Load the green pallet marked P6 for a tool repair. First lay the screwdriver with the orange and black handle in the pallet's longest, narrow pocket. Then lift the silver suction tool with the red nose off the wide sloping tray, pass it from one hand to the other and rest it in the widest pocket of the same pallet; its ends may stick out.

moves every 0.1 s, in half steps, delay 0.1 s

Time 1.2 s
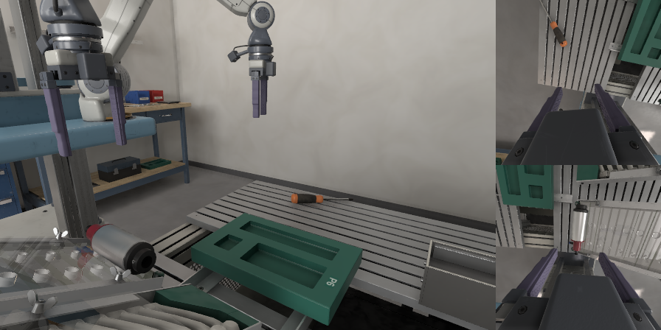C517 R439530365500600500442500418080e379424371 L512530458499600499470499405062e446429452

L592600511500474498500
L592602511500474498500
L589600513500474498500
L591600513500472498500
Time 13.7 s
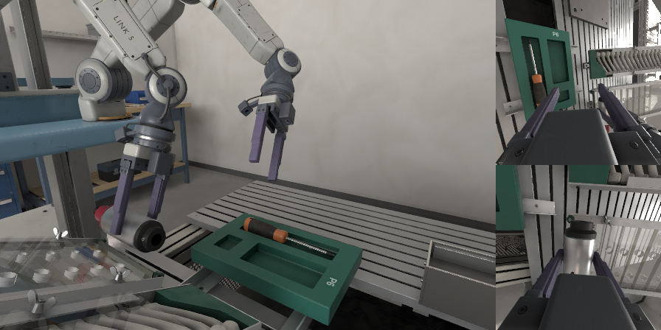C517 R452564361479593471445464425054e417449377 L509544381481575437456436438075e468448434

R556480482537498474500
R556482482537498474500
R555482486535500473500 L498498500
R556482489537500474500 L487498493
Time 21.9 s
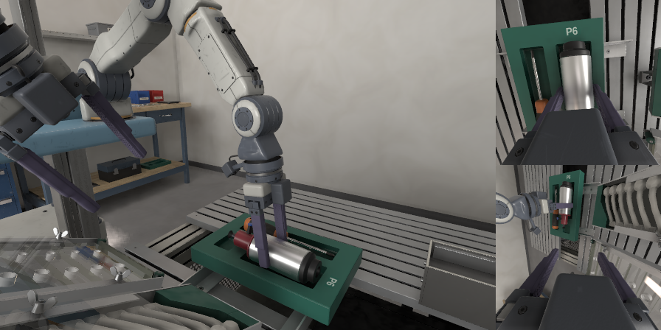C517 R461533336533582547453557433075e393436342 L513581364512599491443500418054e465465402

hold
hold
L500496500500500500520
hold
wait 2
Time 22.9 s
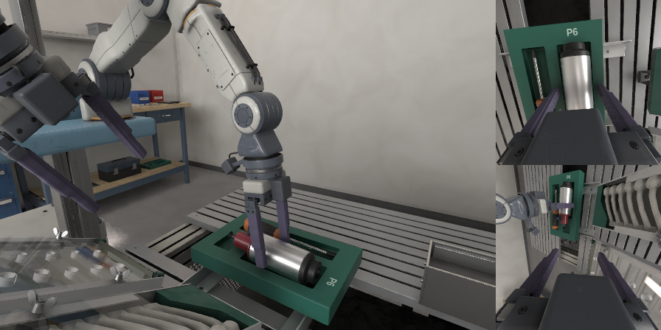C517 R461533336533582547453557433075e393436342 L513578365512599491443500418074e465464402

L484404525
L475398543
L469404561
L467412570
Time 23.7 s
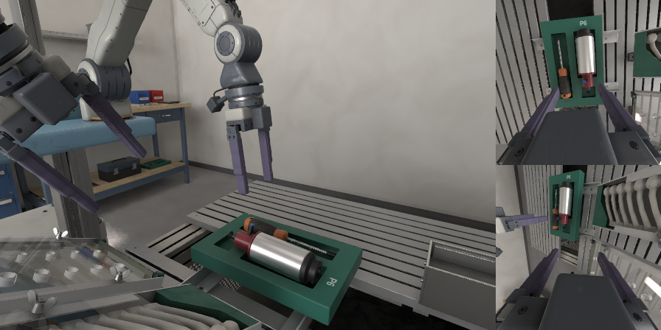C517 R461533336533582547453557433075e393436342 L506551380512599491442500418074e452441416

L496494507
hold
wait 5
L500502498
hold
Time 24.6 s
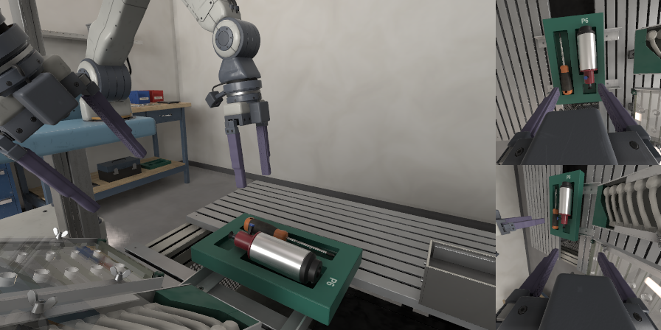C517 R461533336533582547453557433075e393436342 L505549381512599491443500418074e451439418

hold
hold
hold
hold
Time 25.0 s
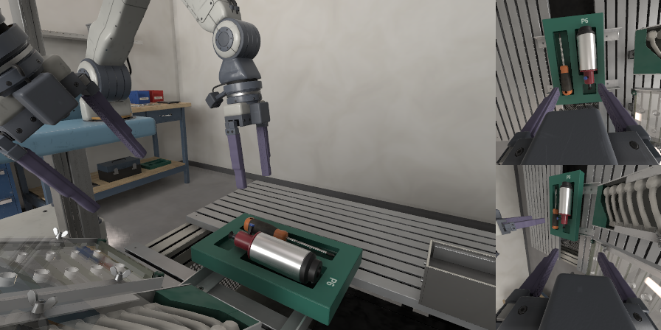C517 R461533336533582547453557433075e393436342 L505550381512599491442500418074e451439418

hold
hold
hold
hold
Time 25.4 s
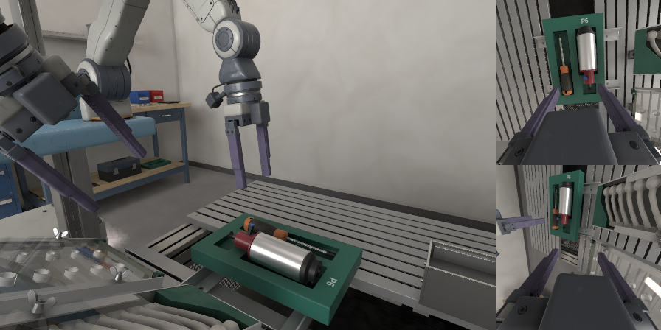C517 R461533336533582547453557433075e393436342 L505550381512599491442500418074e451439418

hold
hold
hold
hold
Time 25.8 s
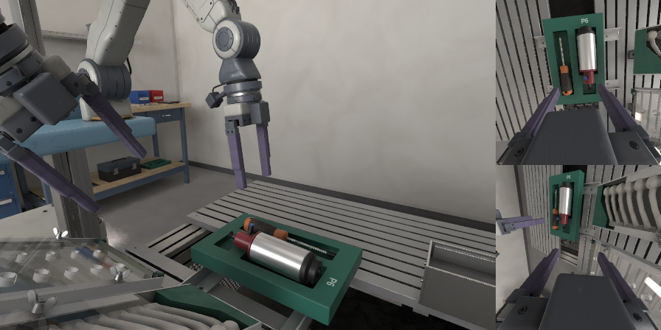C517 R461533336533582547453557433075e393436342 L505550381512599491442500418074e451439418

done
